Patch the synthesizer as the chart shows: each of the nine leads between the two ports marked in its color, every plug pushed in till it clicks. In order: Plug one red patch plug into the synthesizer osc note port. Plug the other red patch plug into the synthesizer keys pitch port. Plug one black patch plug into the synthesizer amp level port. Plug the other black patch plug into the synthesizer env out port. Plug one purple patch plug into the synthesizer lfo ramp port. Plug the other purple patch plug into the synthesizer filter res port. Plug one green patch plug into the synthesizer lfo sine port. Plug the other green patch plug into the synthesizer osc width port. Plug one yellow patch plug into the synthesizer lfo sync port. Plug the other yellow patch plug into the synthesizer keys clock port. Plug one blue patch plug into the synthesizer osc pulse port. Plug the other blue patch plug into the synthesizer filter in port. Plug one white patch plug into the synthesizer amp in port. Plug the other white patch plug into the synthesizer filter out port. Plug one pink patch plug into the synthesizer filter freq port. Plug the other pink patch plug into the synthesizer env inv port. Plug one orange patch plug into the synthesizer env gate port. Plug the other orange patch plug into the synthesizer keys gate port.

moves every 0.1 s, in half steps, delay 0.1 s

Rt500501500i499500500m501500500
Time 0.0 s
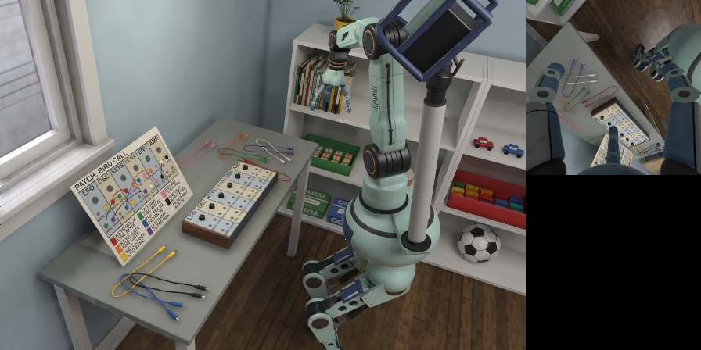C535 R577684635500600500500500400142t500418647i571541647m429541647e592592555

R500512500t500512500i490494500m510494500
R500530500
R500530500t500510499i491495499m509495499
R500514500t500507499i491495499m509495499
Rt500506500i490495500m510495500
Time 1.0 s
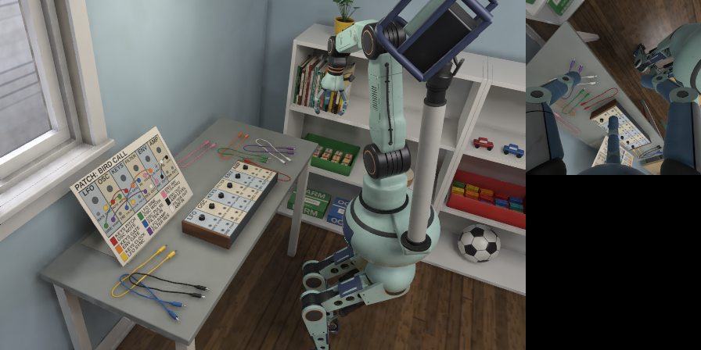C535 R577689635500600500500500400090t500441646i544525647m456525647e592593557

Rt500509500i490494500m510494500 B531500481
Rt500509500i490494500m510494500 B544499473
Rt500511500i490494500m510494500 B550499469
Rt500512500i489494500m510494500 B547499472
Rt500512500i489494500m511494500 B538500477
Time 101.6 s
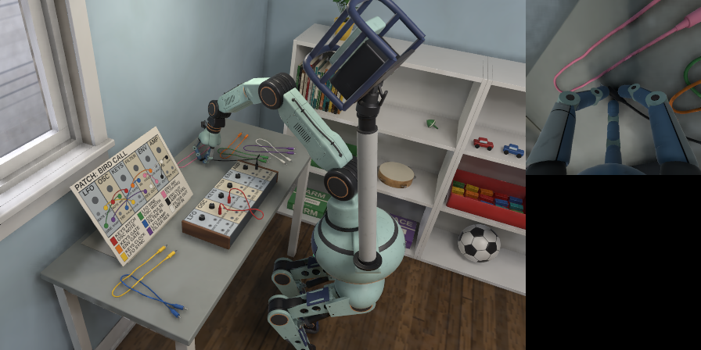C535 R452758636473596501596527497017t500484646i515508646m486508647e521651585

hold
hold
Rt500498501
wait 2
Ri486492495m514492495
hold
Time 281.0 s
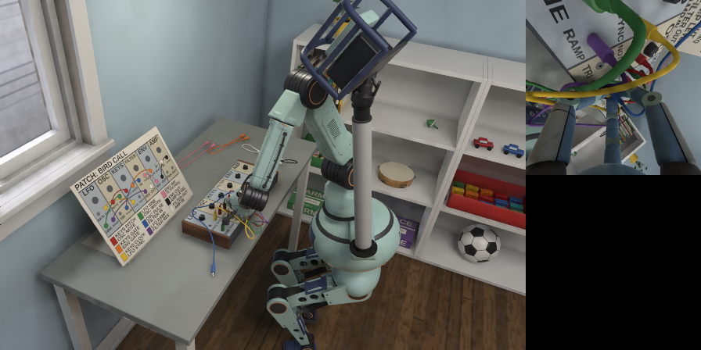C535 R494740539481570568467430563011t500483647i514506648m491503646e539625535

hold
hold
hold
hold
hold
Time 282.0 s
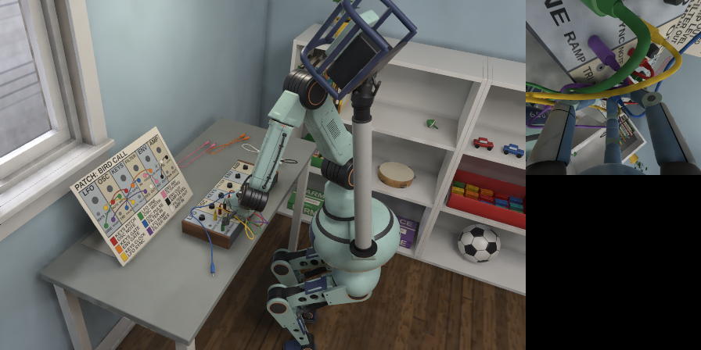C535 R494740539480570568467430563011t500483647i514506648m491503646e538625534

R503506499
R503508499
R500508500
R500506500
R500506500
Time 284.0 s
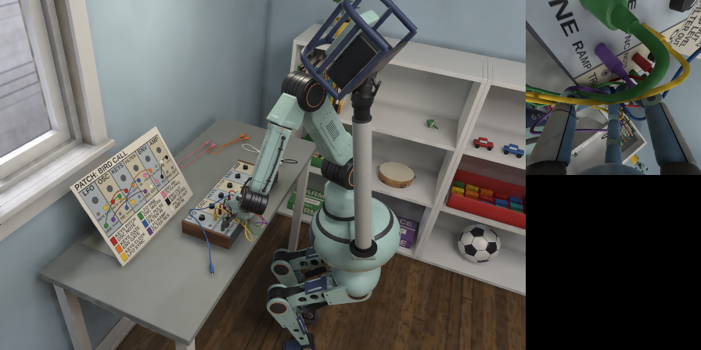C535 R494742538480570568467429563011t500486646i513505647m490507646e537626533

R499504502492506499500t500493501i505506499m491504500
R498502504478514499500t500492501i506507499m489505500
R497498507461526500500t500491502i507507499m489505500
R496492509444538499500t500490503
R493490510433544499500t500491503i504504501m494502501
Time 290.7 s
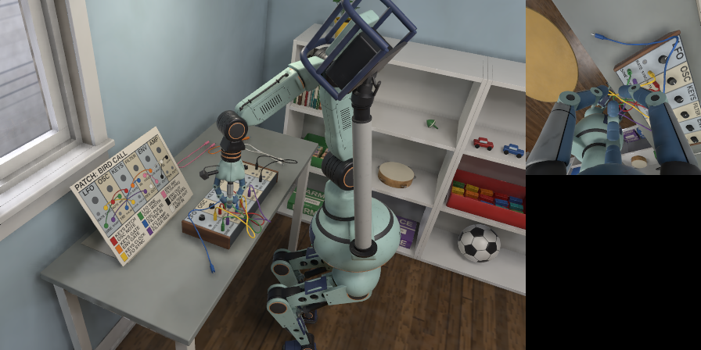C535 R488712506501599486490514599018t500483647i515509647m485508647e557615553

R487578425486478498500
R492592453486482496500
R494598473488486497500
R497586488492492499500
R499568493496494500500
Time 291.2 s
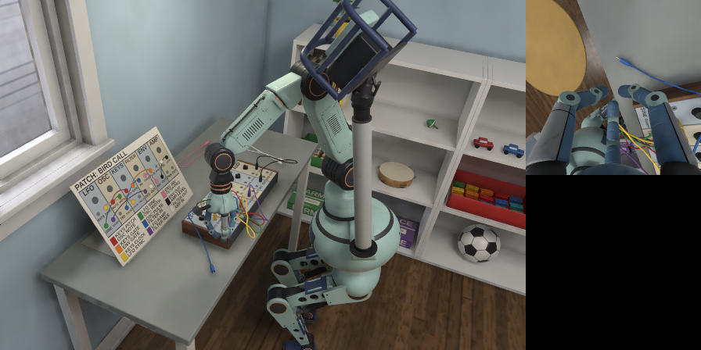C535 R485731488508597476473525593018t500483647i515508647m485508647e540622543

R499542497
R498526499
R500514500
hold
hold
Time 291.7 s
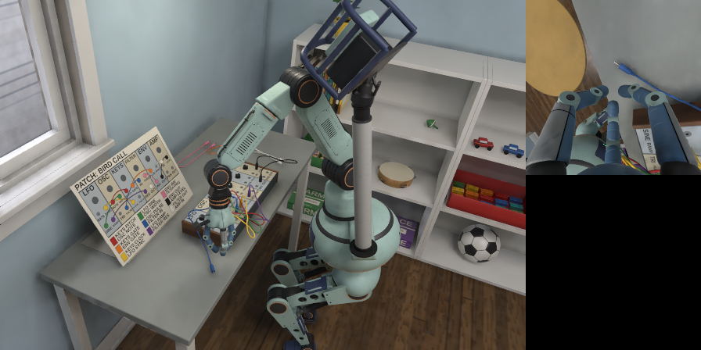C535 R485742487509596475471527592018t500483647i515508647m485508647e535626540

R500500500
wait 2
R486516492
R473532486500498500500
R468546484
R473550488500498500500
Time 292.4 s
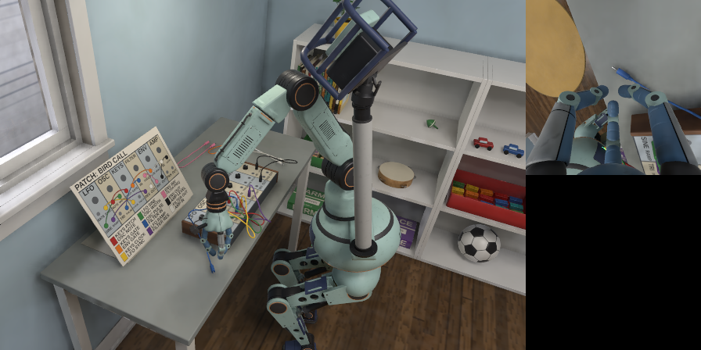C535 R482746486509596475470527592018t500483647i515508647m485508647e531629538

R484546493
R491538496
R498526499499500502500
R500516500
R500508500
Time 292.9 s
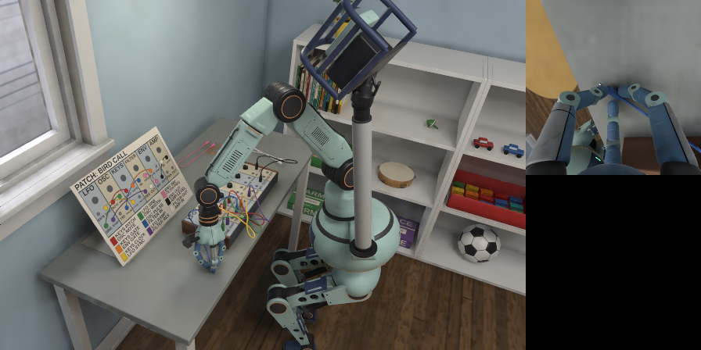C535 R477757484509596475469527591018t500483647i515508647m485508647e524636534

R500506500
hold
hold
R503506497
R504504495
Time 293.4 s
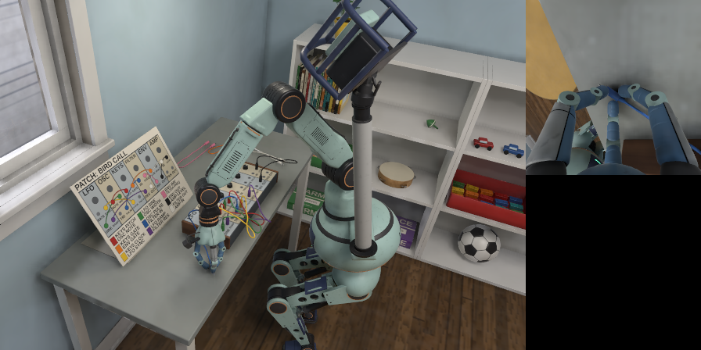C535 R477757484508596474469527591018t500483647i515508647m485508647e523636534

R502504495
R502504495
R502504496
Rt500499500
hold
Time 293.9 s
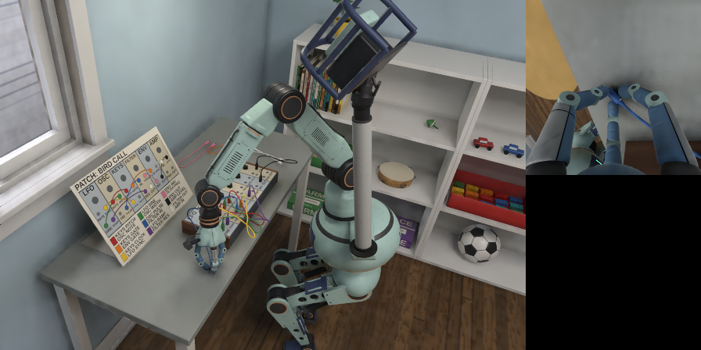C535 R478757483508596474469527591018t500484646i515508647m485508647e523636533

hold
Rt500499501
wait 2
Ri486492495m514492495
hold
Ri486492494m515492494
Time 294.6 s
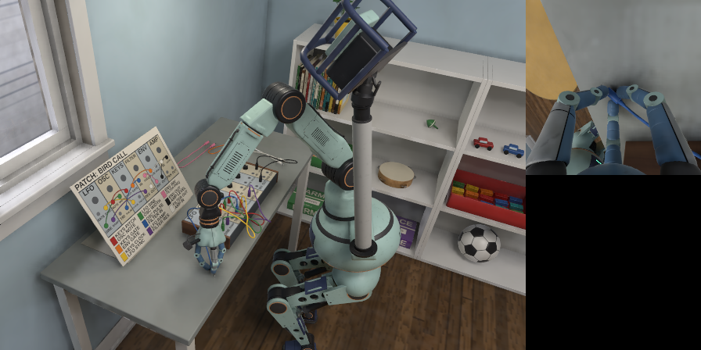C535 R478757483508596474469527591013t500483646i511506646m488506646e523636533

Ri483492491m517493491
Ri483494491
hold
hold
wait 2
R502484505
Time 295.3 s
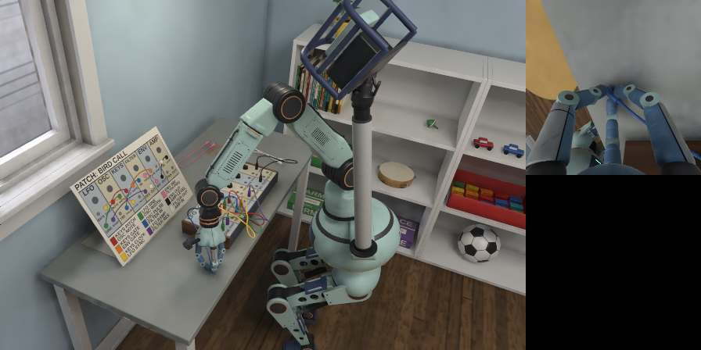C535 R478757483508596474469527591012t500482647i511503646m488504647e523636533

R504460511502496501500
R505432519507478503500
R505410524513460506500
R506398527518444510500
R504392530520432515500
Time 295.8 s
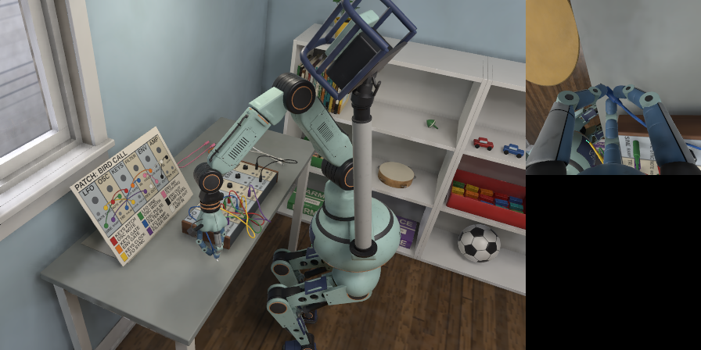C535 R479744487510598480455522586012t500481648i511502646m488503646e530630537

R507398534520426520500
R508406541519424521500
R510422552516422524500
R513436565511422525500
R516454577506422527500
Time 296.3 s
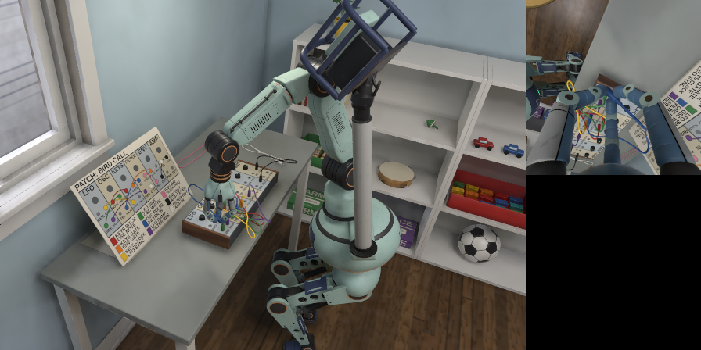C535 R481717500494600500405495532012t500481648i511502646m488503646e546619544

R516472583503422528500
R514486583500424526500
R515494581496428524500
R514500574493436521500
R511500566492442518500
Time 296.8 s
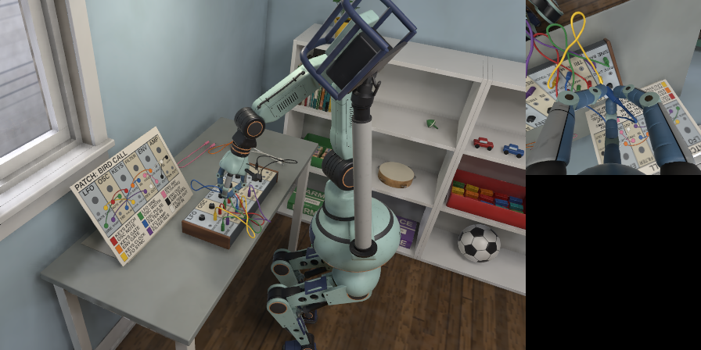C535 R485711521473595486411470465012t500481648i510502646m488503646e570612559

R508502560493448516500
R508502562492448514500
R508502562489448510500
R508502562487448510500
R510504572484442511500
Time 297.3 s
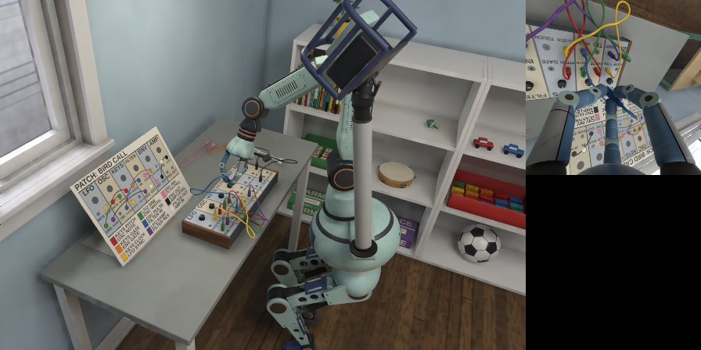C535 R488712537474589463442454432012t500481648i510502646m488503646e579611556

R510504587480432511500
R510518596476426509500
R511540601475424507500
R509564585478430501500
R507584560481442498500
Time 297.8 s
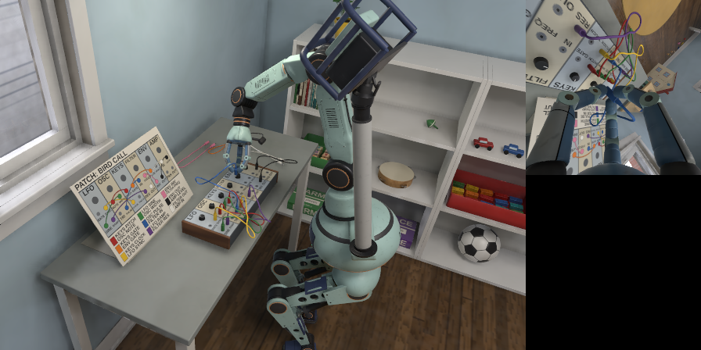C535 R491715558495578437490437423012t500481648i510502646m488503646e555616562

R504584535488460497500
R504568515495480498500
R504548506
R501532503
R499518502
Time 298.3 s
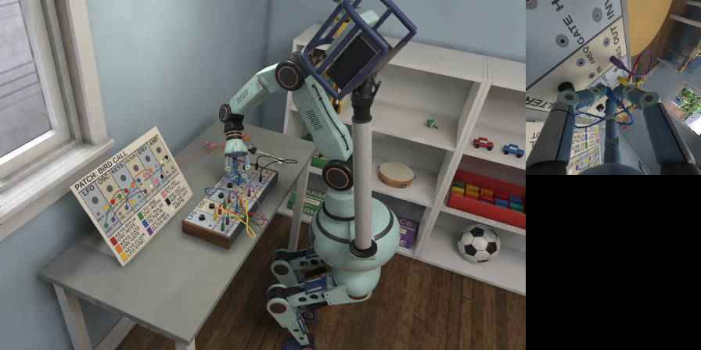C535 R493733567517570431512429431012t500481648i510502646m488503646e533629576

R500510500
hold
hold
hold
R500508500499500506500
R502514501500500511500
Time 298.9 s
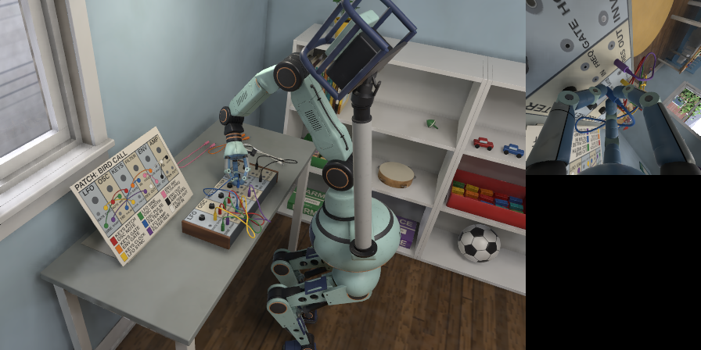C535 R493736567517571431512429430012t500481648i510502646m488503646e532629576

R502514501
R500512500499500502500
R500510500
R499508502
R500506500
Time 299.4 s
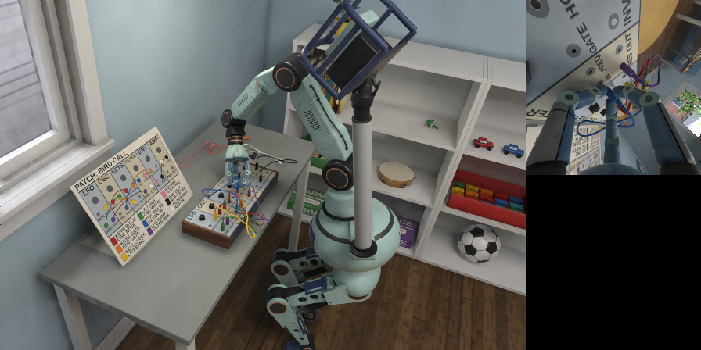C535 R493739567513571431515429431012t500481648i510502646m488503646e531630577

R500504500
hold
hold
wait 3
R500504500
R499506502
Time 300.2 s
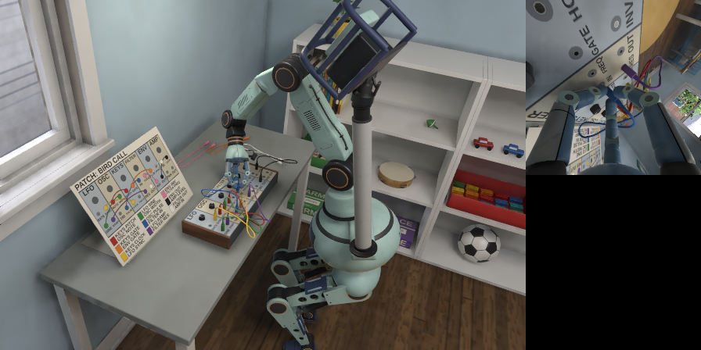C535 R493740568513571431515429431012t500481648i510502646m488503646e531631578

R498508504
R498510504
hold
R500506500
R500506500
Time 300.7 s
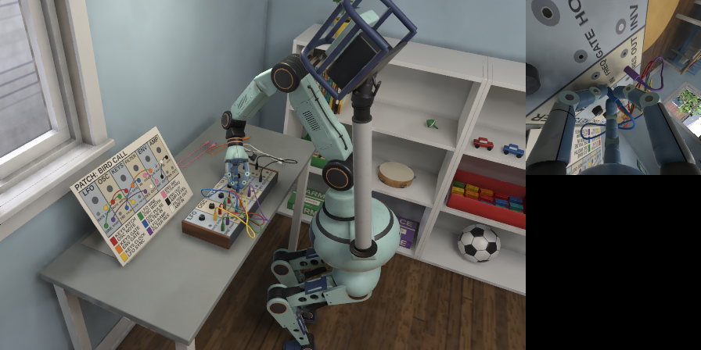C535 R493741568513571430515429431011t500482647i510503646m488503646e530631578

hold
hold
hold
hold
R500502500509496504500i492497496m509497496
R499500497519494506500i499500500m501500500
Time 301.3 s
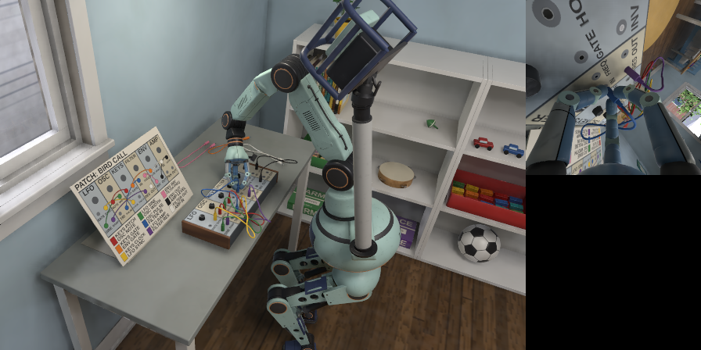C535 R493741568513571430515429431011t500482647i510503646m488503647e530632578

R499498493536488512500t500497500i502501500m498501500
R500494491553482519500t500495500i503502500m497502500
R500490489563480521500i507505500m494505500
R500492489565480522500t500500499i506506500m495506500
R498492490557482519500i504505500m497504499
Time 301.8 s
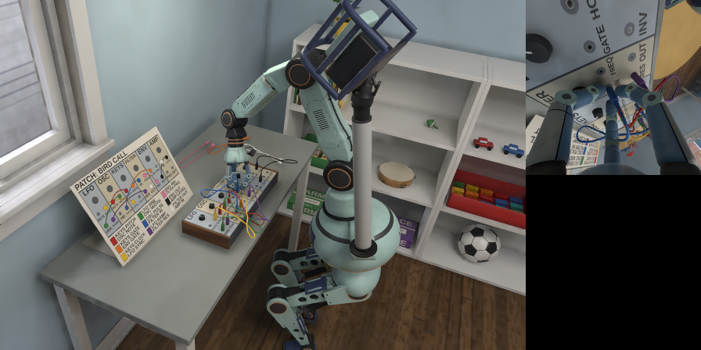C535 R493741568510592463532462413019t500478647i514505646m485505647e542622566

R500494491544486515500m500502500
R500496496530490511500t500501500i500501500
R499498497516494507500
Rm500501500
hold
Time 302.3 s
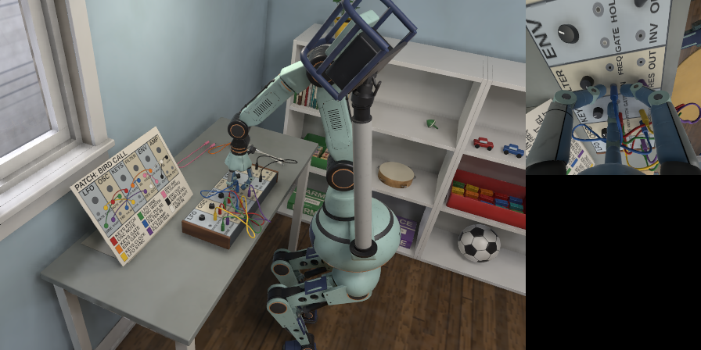C535 R492740567500600499545499411024t500480646i518510646m483509647e553616558

hold
Rm500501500
R501500498
hold
hold
hold
Rm499501500
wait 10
R502502501t500505500i496498500m504498500
hold
Rt500505500i496498500m504497500
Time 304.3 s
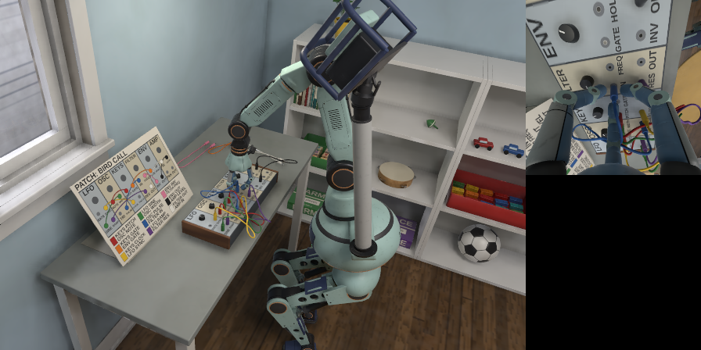C535 R492740567500600500545500411023t500481647i517510646m483510647e553616558

Rt500505500i496498500m504497500
Rt500505500i496498500m504497500
Rt500505500i496498500m505498500
Rt500500499i499500500m505498500
Rt500499500m505497500
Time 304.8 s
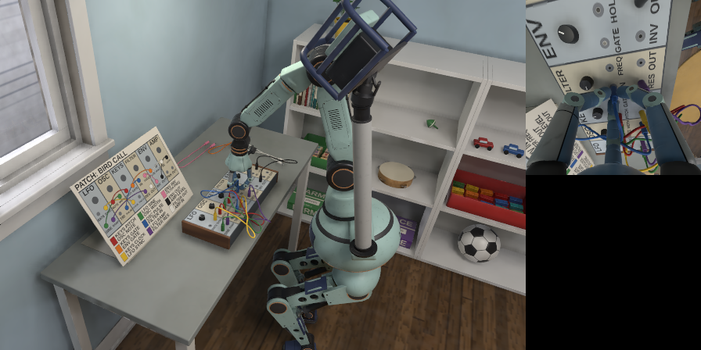C535 R493740567500600500545500411010t500488647i512507647m489506647e553616558

R499506502t500506497i493496496m506496496
R499512502t500515493i482490489m516491489
R499514502t500519490i478487485m520489485
R502516501t500519489i476486484m521488484
R502518501t500521488i474484482m523487482
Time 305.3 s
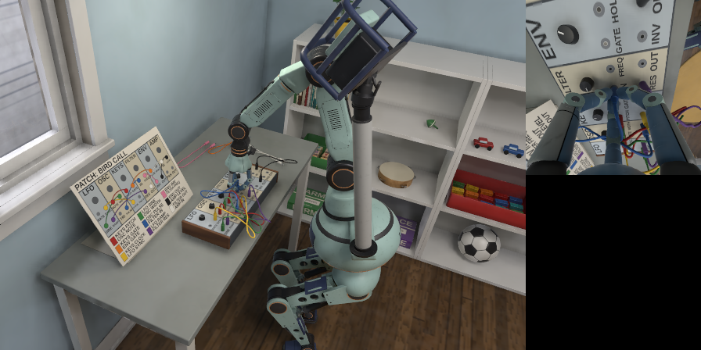C535 R492742567500600500545500411005t500490646i511508646m492504646e552617558

R502518501t500522486i472482478m525486479
R500516500i472482479
R502510501
R502506501m525486480
R502504501
hold
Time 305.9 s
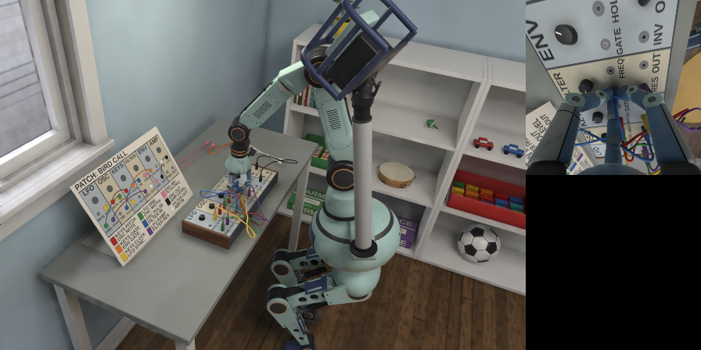C535 R492743568500600500545500411004t500491645i510508646m492504645e551617559

R502504501
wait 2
R502502501t500519488i475484481m523487482
R502498501t500509495i486490491m512494492
R502488501t500497500i499497499m499502500
R500474500t500493501i504500501m494504501
R500454500t500493501i505500500m494505501
R502442501i504501500m494504501
R502444505t500498500i502501500m496503501
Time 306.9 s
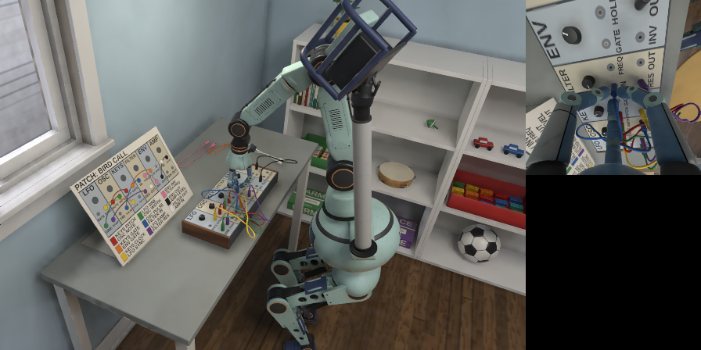C535 R493737568500600500545500411014t500484646i513508647m487507646e555616558

R505446513501504498500t500501500
R513436525503518499500t500501500i499500500
R522420540504534502500
R535426564505550502500m502499500
R547444586506562501500
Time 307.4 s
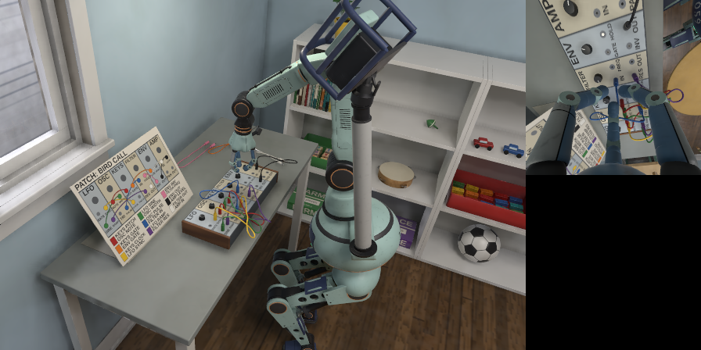C535 R495719573499600501533502406019t500483647i515508646m483510647e569612556

R555466605507574499500
R558486611510580498500
R558498611511586496500
R558502611510588493500
R558502613510592493500
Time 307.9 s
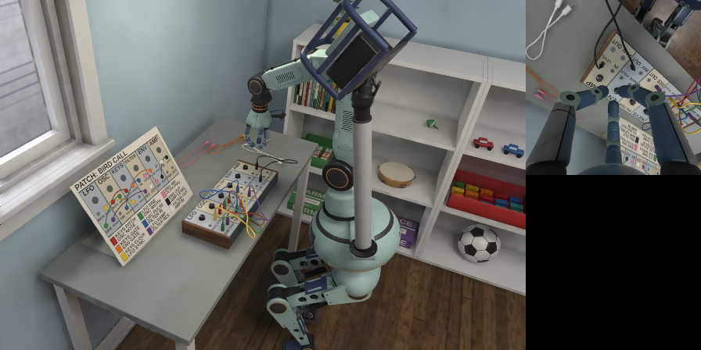C535 R509711597501600507473507404018t500483647i514508646m485509647e573612550

R558502611510592491500
R557502608508590491500
R556504612507590490500
R556512612505588489500
R558524613503588488500
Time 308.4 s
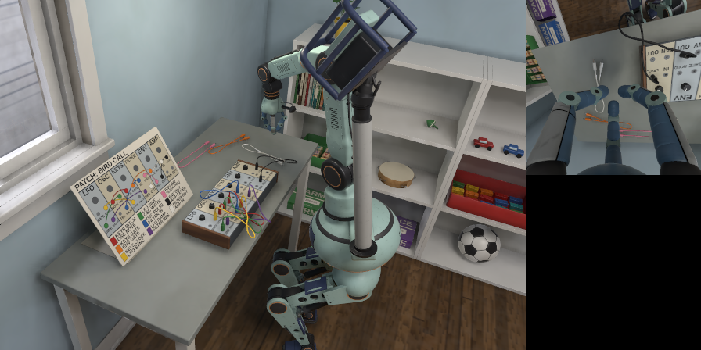C535 R525711626514599506411516457017t500483647i514508646m485509647e561614560

R552554597502580490500
R544582580501574492500
R527598553501560492500
R513598530501546494500
R507584514500532496500
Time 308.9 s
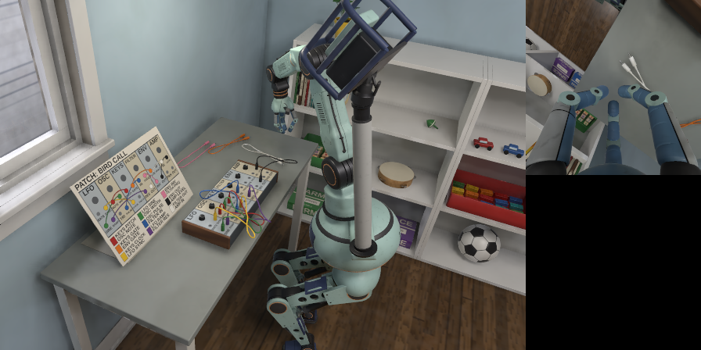C535 R538724651523597492407524529017t500483647i514508646m485509647e551623587

R503562508501516498500
R503544503502506501500
R502526501
R500512500
R500504500500500500500
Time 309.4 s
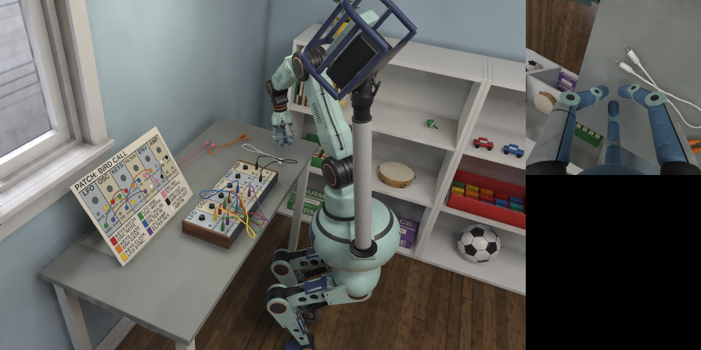C535 R540741654523596487416527547017t500483647i514508646m485509647e547629596

R500502500
hold
hold
R505514478500502500500
R510530456500504500500
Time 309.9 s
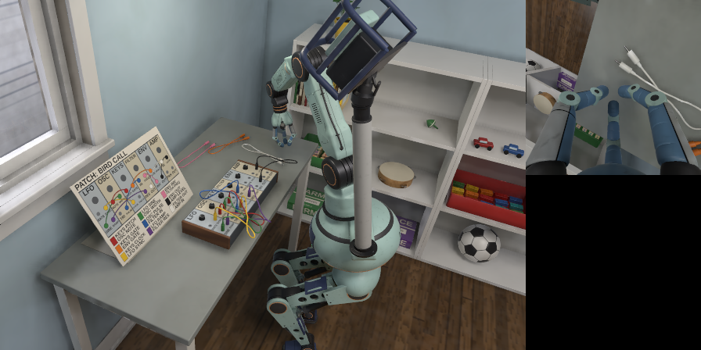C535 R540743654523596487416527547017t500483647i514508646m485509647e547629597

R514540447500504500500
R513544451
R508546471500502500500
R501540492
R495528502
